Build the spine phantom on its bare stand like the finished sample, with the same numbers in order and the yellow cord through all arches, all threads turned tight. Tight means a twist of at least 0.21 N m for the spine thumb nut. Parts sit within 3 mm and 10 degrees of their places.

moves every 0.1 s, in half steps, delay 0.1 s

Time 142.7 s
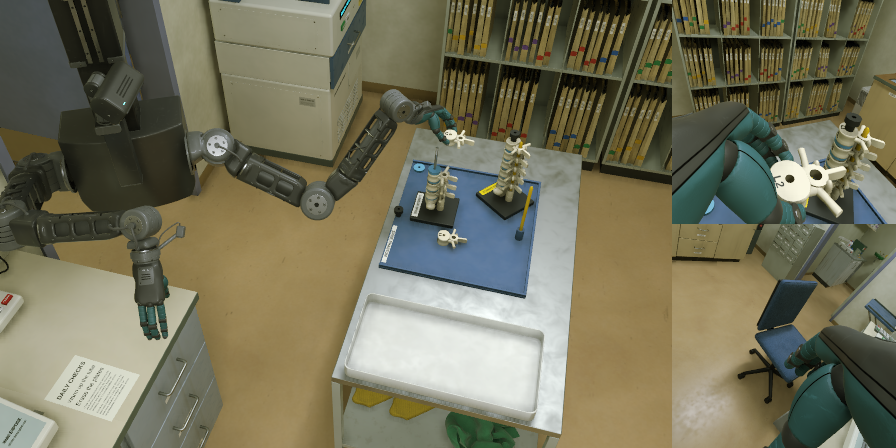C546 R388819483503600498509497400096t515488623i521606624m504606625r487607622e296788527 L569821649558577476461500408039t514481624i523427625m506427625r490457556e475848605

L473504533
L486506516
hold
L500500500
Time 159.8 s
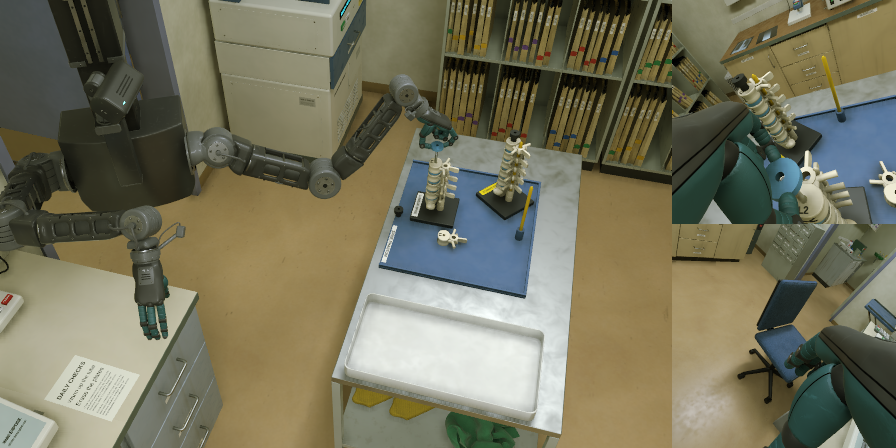C546 R388819483503600498509497400096t515488623i521606624m504606625r487607622e296788527 L563832642501599487401500488020t517478607i517430608m506456563r490458556e478847627

hold
hold
hold
L502510502
L502522502
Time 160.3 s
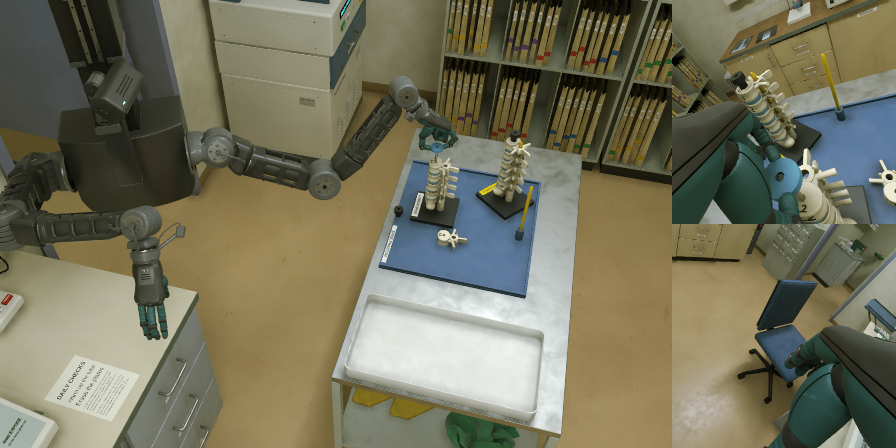C546 R388819483503600498509497400096t515488623i521606624m504606625r487607622e296788527 L563833642501599487401500488020t517478607i517430608m506456563r490458556e478848627

L500538500
L500548500e486532498
L500546500
L500536500
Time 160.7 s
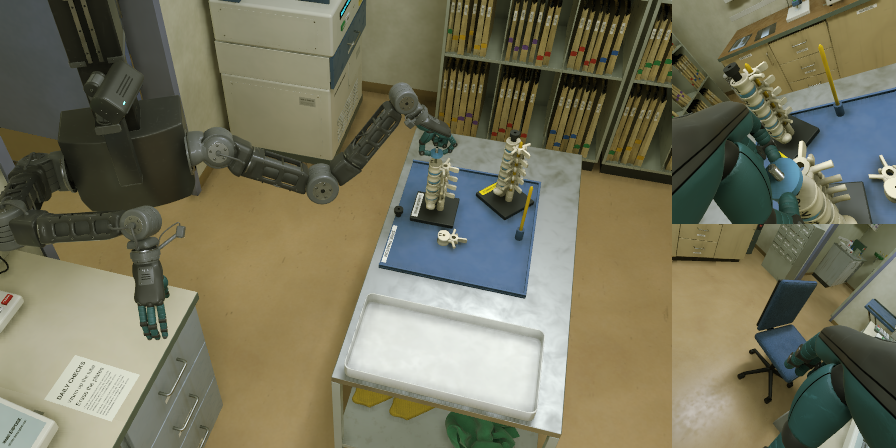C546 R388819483503600498509497400096t515488623i521606624m504606625r487607622e296788527 L563841642501599487401500488020t517478607i517430608m506456563r490458556e475854626

L500524500
L500516500t499492497r500499499
L500508500
hold
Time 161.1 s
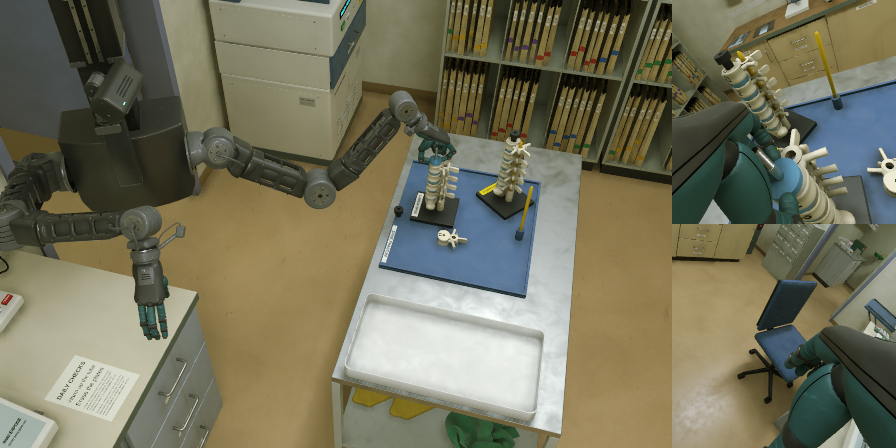C546 R388819483503600498509497400096t515488623i521606624m504606625r487607622e296788527 L563846642502599487401500488020t517478607i517430608m506456563r490457556e474856626

hold
Lt500494498i501506498
Lt500498499i500502499
Lt500501500i500499500
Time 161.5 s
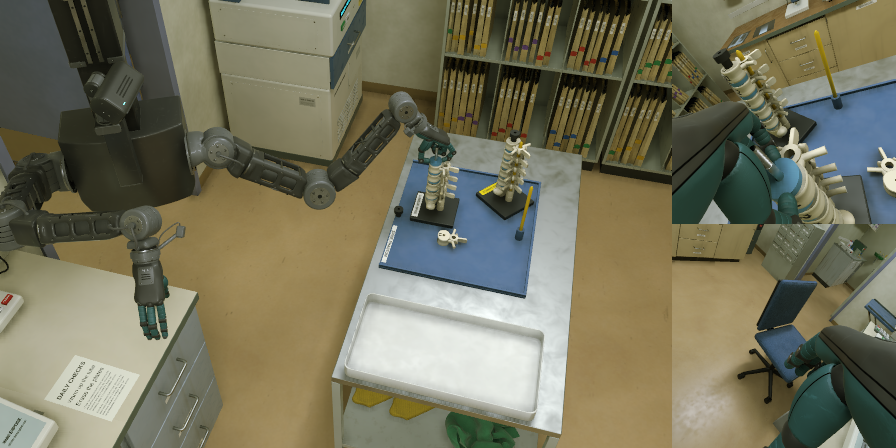C546 R388819483503600498509497400096t515488623i521606624m504606625r487607622e296788527 L563846642502599487401500488020t516478607i517430608m506456563r490457555e474856626

Lt500504500i500497500
Lt498505500i500495500
Lt497506501i499493500m500501505r500502504
Lt500503500i499496500m500502507r500503506
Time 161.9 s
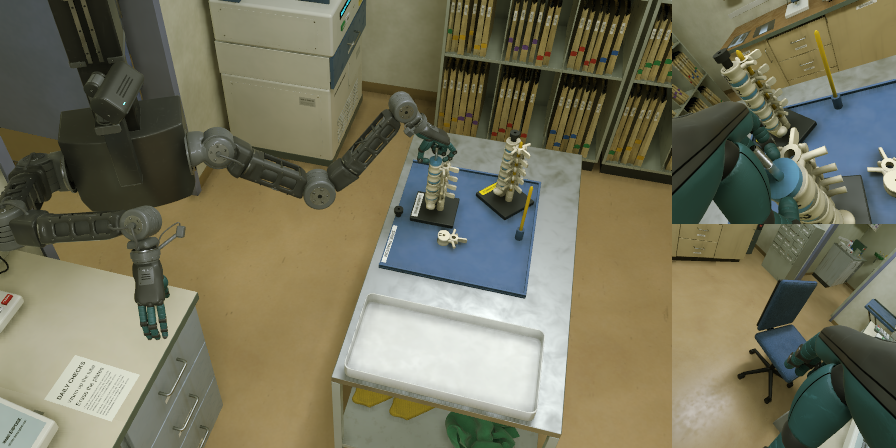C546 R388819483503600498509497400096t515488623i521606624m504606625r487607622e296788527 L563846642501599487401500488028t515483607i516424608m506456564r490457556e474856626

Lm500502507r500503507
L500498500m500500506r500501506
L500490500m500499505r500500504
L500478502
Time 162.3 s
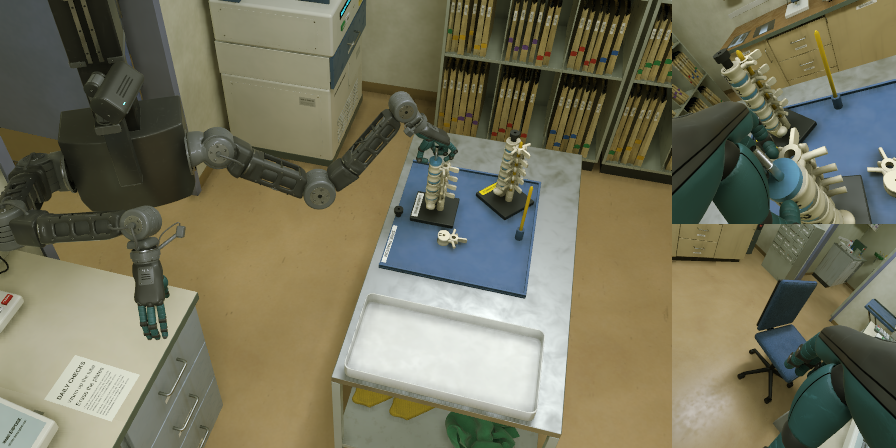C546 R388819483503600498509497400096t515488623i521606624m504606625r487607622e296788527 L563845642501599487401500488029t516484607i516422608m506457573r490460564e474856626

L500470504r500500501
L501466508r500500501
L500462518
L499458528
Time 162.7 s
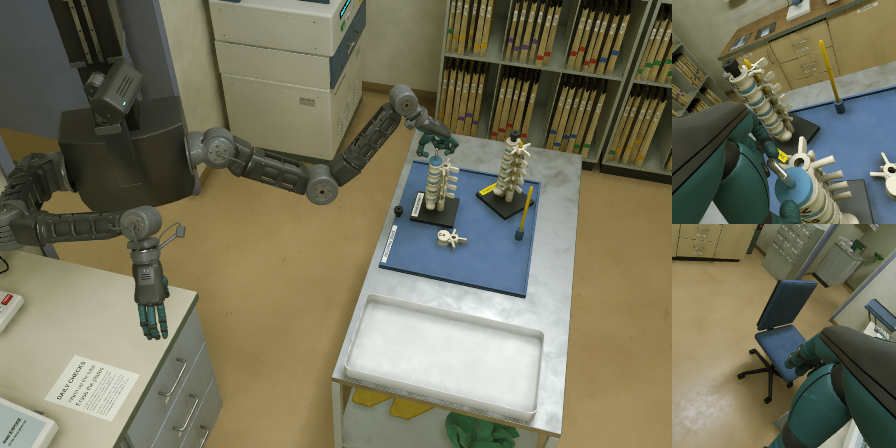C546 R388819483503600498509497400096t515488623i521606624m504606625r487607622e296788527 L563839644501599487401500488030t516484607i516422608m506457574r490460566e477851627

L499462528
L496474523
L497488512
L498496504
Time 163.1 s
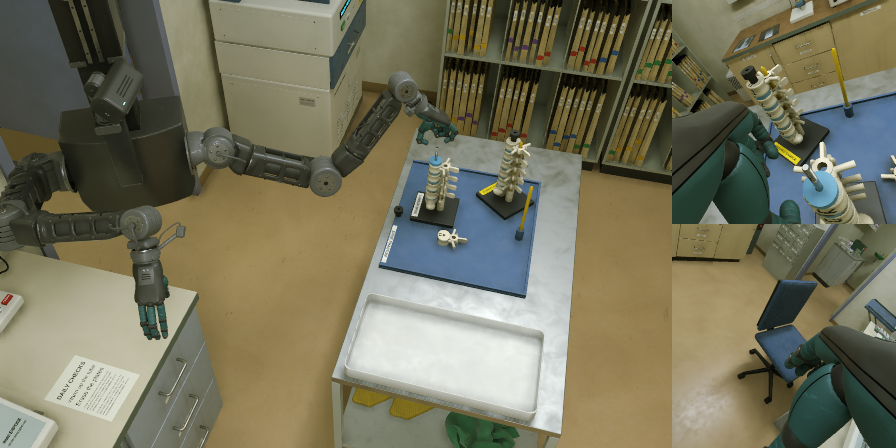C546 R388819483503600498509497400096t515488623i521606624m504606625r487607622e296788527 L563833649501599487401500488030t516484607i516422608m506457574r490460566e478847630

hold
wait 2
Lt501501504i500497505m500500504
Lt503508512i502488514m499495523
Lt500518516i503479516m499472544
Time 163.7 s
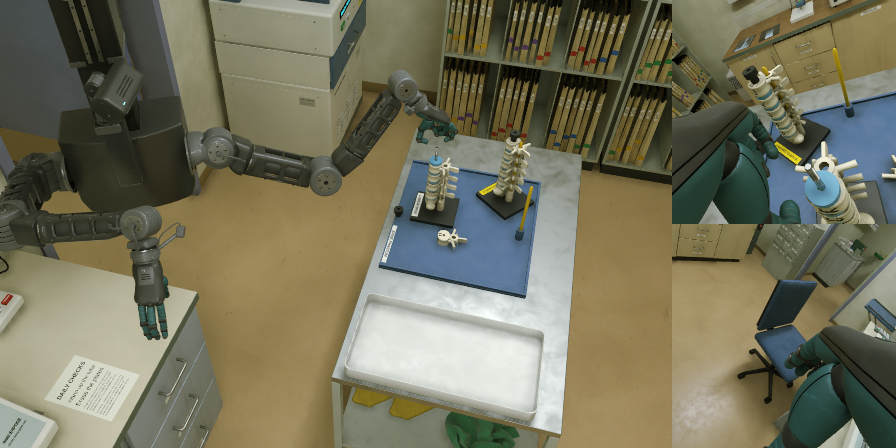C546 R388819483503600498509497400096t515488623i521606624m504606625r487607622e296788527 L563833649501599487401500488032t516485609i516420611m506457577r490460566e479847630

Lt497524512i505478510m500448544
Lt499518505i505489504m501445526
Lt499510500i505496500m501463507
Lt500504499i503498500m501484500
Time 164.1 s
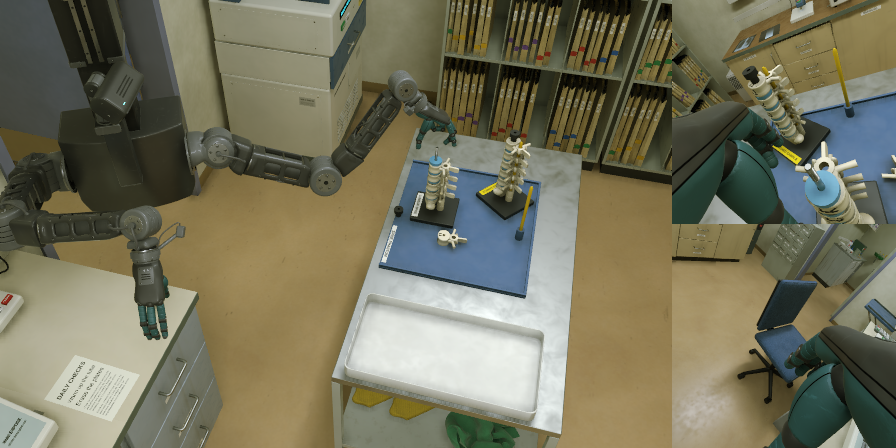C546 R388819483503600498509497400096t515488623i521606624m504606625r487607622e296788527 L563833649501599487401500488095t516510624i521396625m506403626r490460566e479847630

hold
L500498498t499494501i501505500m500505499
L496492482498496500500t499488501i500514501m500511500
L492486465496492500500t500487501i500514501m500511500
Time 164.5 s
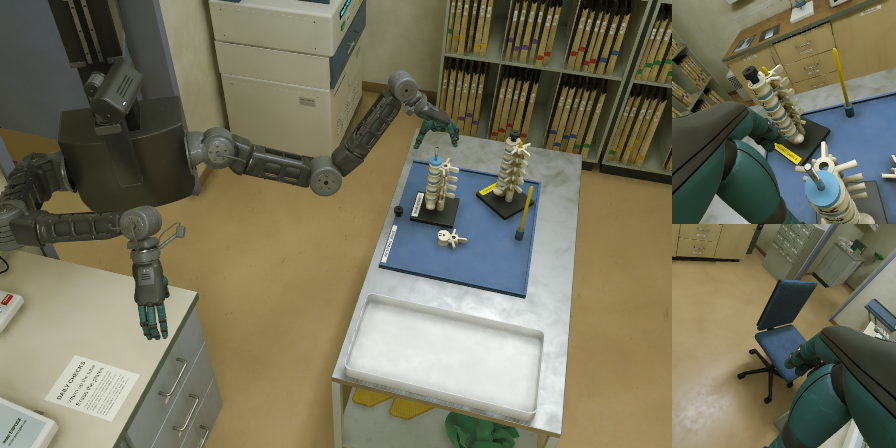C546 R388819483503600498509497400096t515488623i521606624m504606625r487607622e296788527 L563832649501599487401500488096t515510624i524397625m506396626r490460566e479847630

L483486441494486499500t500488500i500512500m500512500
L476488426492478497500t500491500i500504500m500511500
L469500421488470497500t500495500i500503500m500505500
L468514427486468498500t500499500
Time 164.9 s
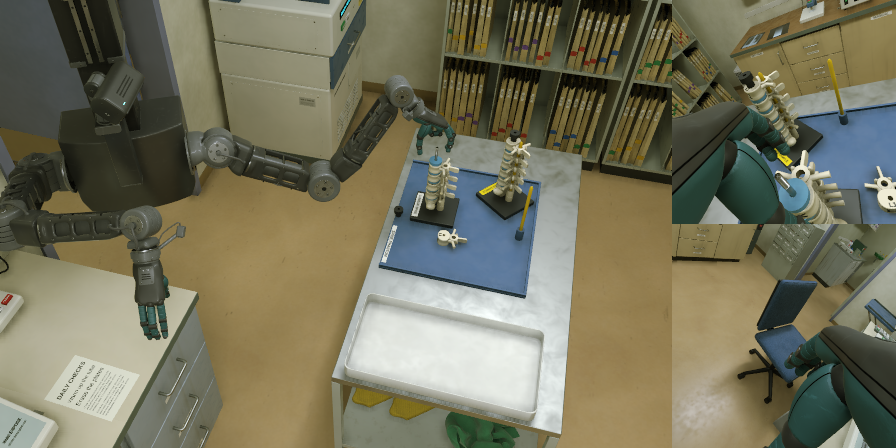C546 R388819483503600498509497400096t515488623i521606624m504606625r487607622e296788527 L559829635505598482403501475066t515493625i524413626m506413625r490460566e476852623

L471528439485466496500t500495500i500504500m500501500r500500499
L474536449485466494500t500499500i500502500m500502500r500500501
L479542454487466493500t500495500m500503500r500500499e462550470
L484546462487466493500t500501500m500501500r500500501
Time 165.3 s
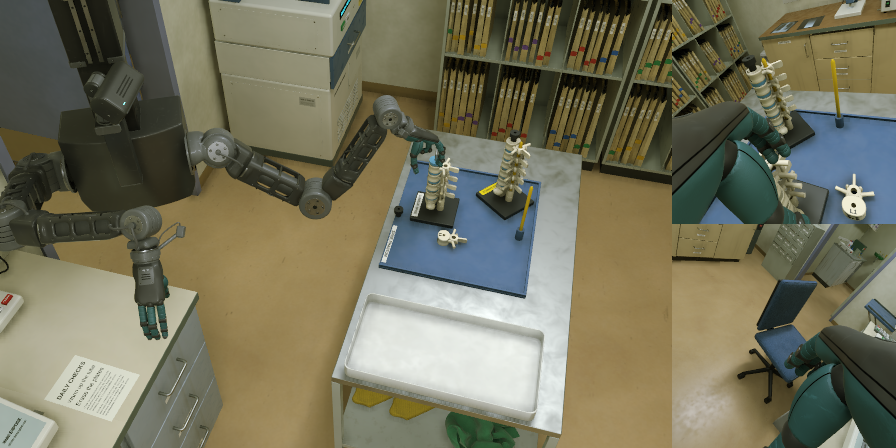C546 R388819483503600498509497400096t515488623i521606624m504606625r487607622e296788527 L553835623515595474412500452061t515491625i524416626m506414626r490460566e469862615

L486552467489464493500
L489554471489464491500
L493556473489466491500
L497558476491466491500
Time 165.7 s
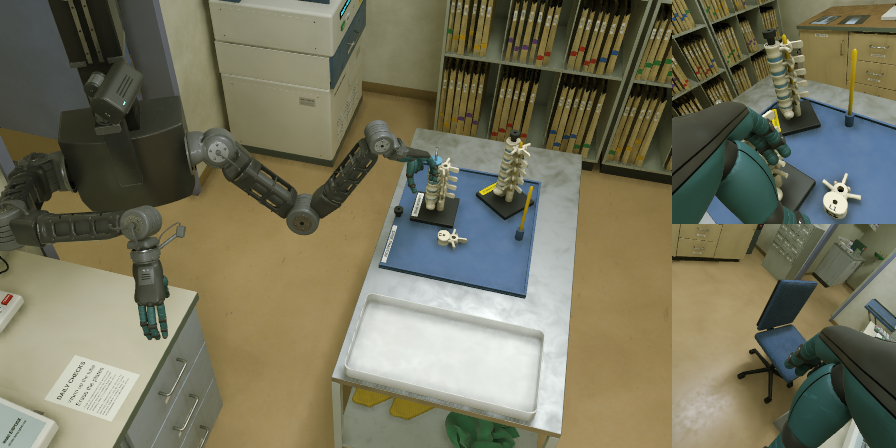C546 R388819483503600498509497400096t515488623i521606624m504606625r487607622e296788527 L551845616526592472426500433061t515491625i524415626m506415626r490460566e462870610

L500560480491466489500
L504560481493466489500
L508562483492466487500
L513564487492464487500e463524490
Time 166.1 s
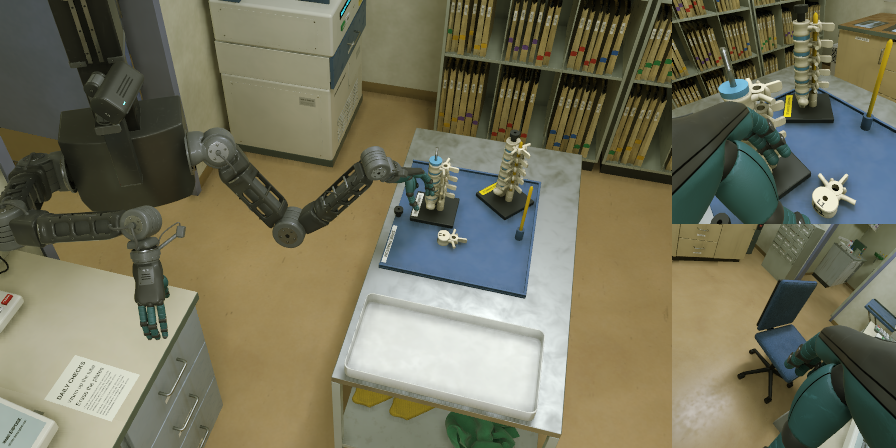C546 R388819483503600498509497400096t515488623i521606624m504606625r487607622e296788527 L552858612542587474447500415061t515491625i524415626m506415626r490460566e450878604

L517566490494464487500
L519566492494466487500
L523564493496468486500
L524560495497472488500
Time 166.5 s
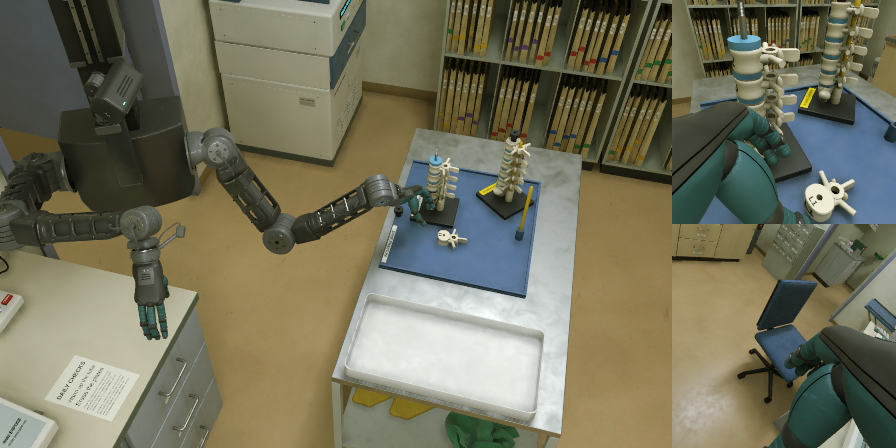C546 R388819483503600498509497400096t515488623i521606624m504606625r487607622e296788527 L556870610554582482467500405061t515491625i524415626m506415626r490460566e445881603

L520548500497478492500
L514536502499484494500
L508520501
hold
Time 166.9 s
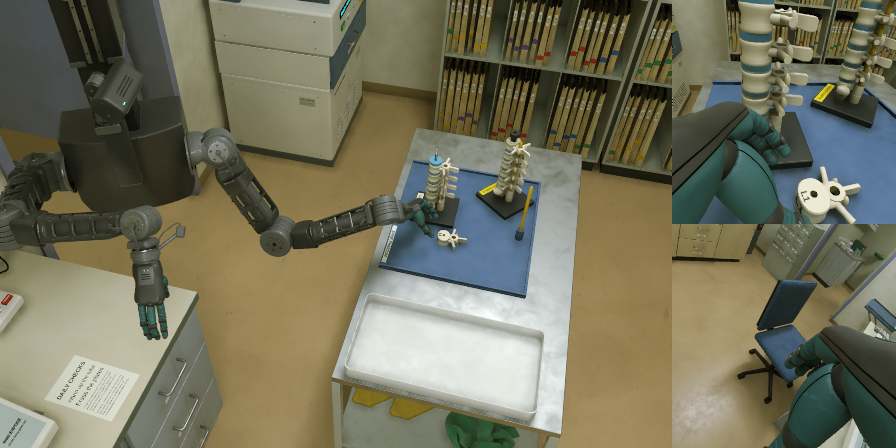C546 R388819483503600498509497400096t515488623i521606624m504606625r487607622e296788527 L560881610562578490484500401061t515491625i524415626m506415626r490460566e444881601

hold
hold
L514512498
L526526497
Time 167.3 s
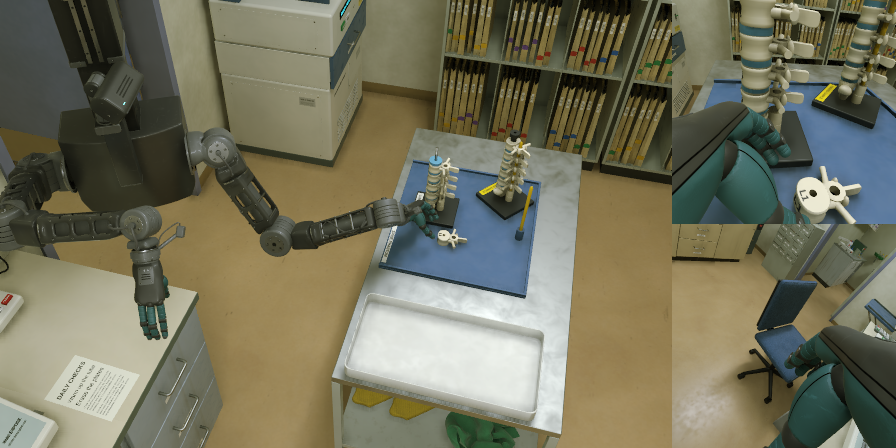C546 R388819483503600498509497400096t515488623i521606624m504606625r487607622e296788527 L562882610562578491484501401061t515491625i524415626m506415626r490460566e444881601

L534536496
L536538496498498500500
L528536497
L516526498500500500500
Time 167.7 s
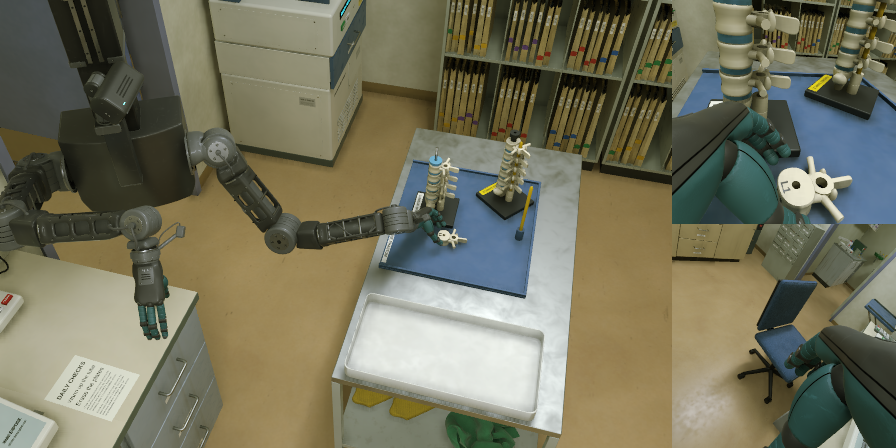C546 R388819483503600498509497400096t515488623i521606624m504606625r487607622e296788527 L568890609562578491485500401061t515491625i524415626m506415626r490460566e448879602

L506514499
hold
hold
L500500500
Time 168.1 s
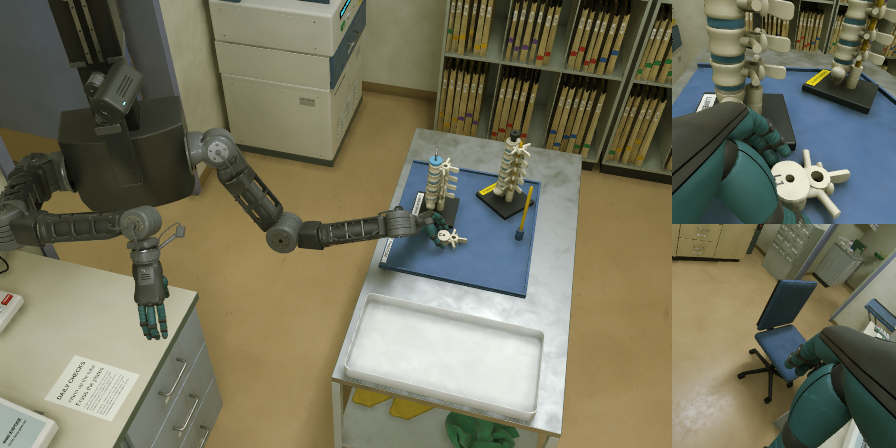C546 R388819483503600498509497400096t515488623i521606624m504606625r487607622e296788527 L569892609562578491485500401061t515491625i524415626m506415626r490460566e448879602

Lt500496500i500504500m500505500
hold
Lt500496500i500504500m500505500
Lt500496500i500505500m500505500
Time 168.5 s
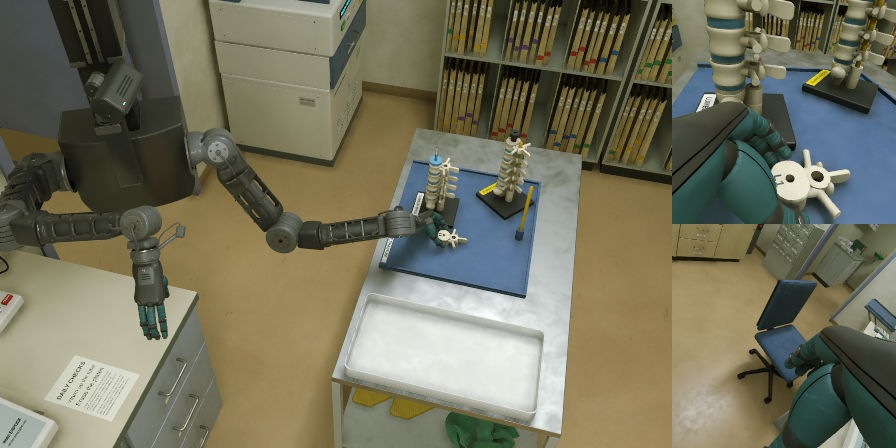C546 R388819483503600498509497400096t515488623i521606624m504606625r487607622e296788527 L569892609562578491485500401053t515488625i524419626m506420626r490460566e448879602

Lt500496500i500505500m500505500
Lt500496500i500505500m500505500
Lt500496500i500506500m500505500
Lt500496500i500506500m500505500
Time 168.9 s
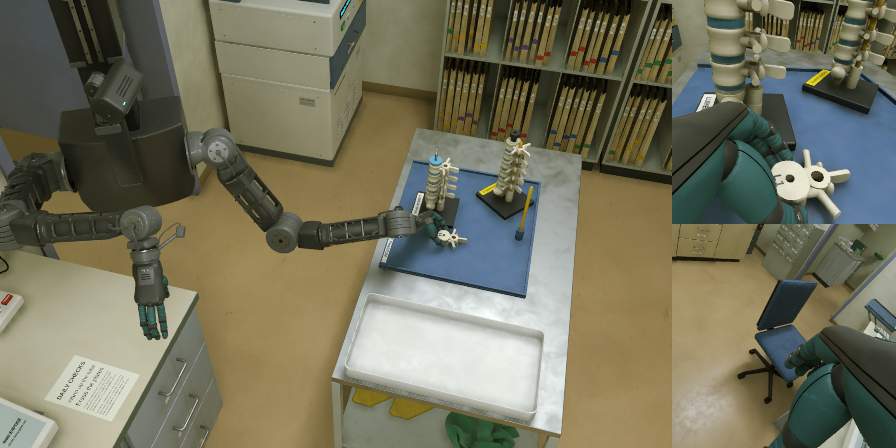C546 R388819483503600498509497400096t515488623i521606624m504606625r487607622e296788527 L569892609562578491485500401044t515484625i524425626m506425626r490460566e448879602

Lt500496500i500506500m500506500
Lt500499500i500502500m500501500
Lt500493499i500503499m500502499r500500499
Lt501487498i499505499m500504498r500500497
Lt501484497i499507498m500506498
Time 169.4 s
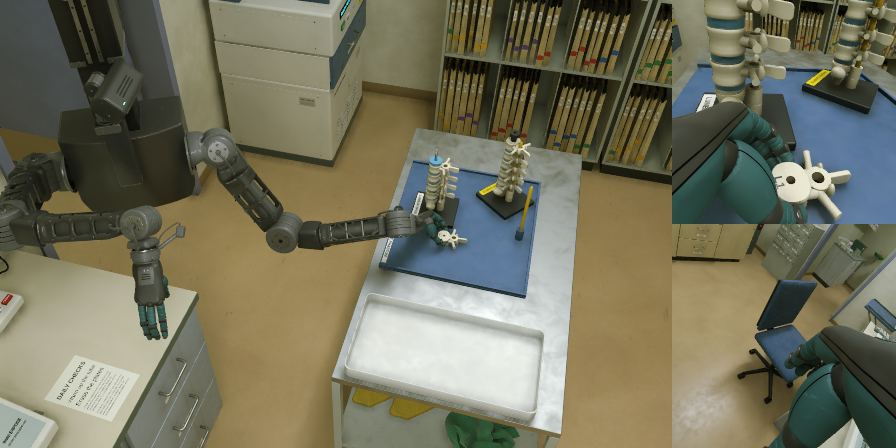C546 R388819483503600498509497400096t515488623i521606624m504606625r487607622e296788527 L569892609562578491485500401039t515482625i524428626m506428625r490460565e448879602

Lm500506498r500500497
Lt501484497i499509498m500508498r500500497
Lr500500497
Lr500500497
L500496500
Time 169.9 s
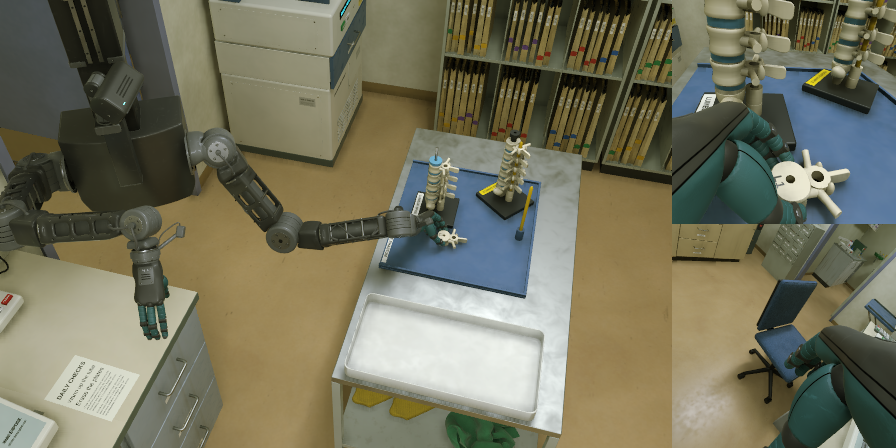C546 R388819483503600498509497400096t515488623i521606624m504606625r487607622e296788527 L569892609562578491485500401037t515481624i524429625m506429625r490460561e448879602

L500482500r500499497
L500462500
L500438500e514488498
L500420502r500499498
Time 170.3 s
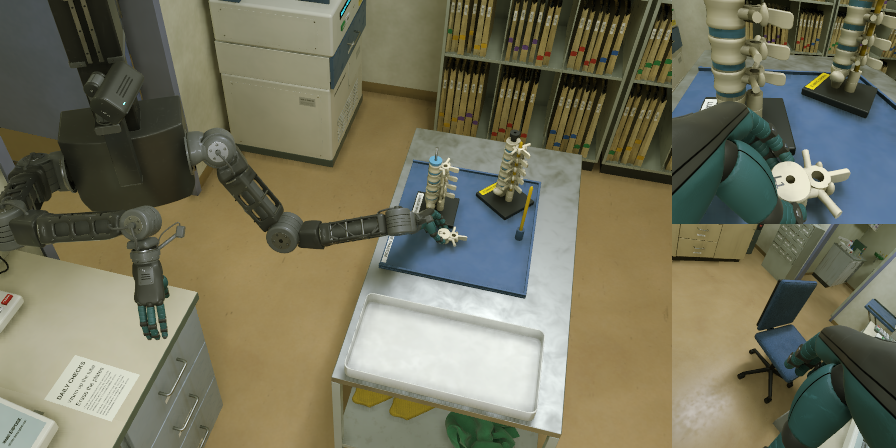C546 R388819483503600498509497400096t515488623i521606624m504606625r487607622e296788527 L569887609562578491485500401037t515481624i523429625m506429625r490459558e450877602

L501402506
L499392510500502500500
L498386514500504500500r500499499
L494390521500504500500
